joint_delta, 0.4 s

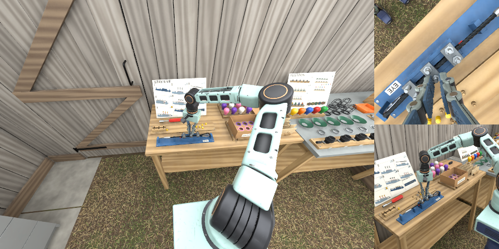R joints 42 70 71 100 -72 68 80, 541 36 80, 1 1 -100, 48 87 1, 12. Torso joints 438. Base. Camera -1 126 725, 68 -8 -73, -12 -99 0

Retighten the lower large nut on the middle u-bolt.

R504529527495473531161515 T501
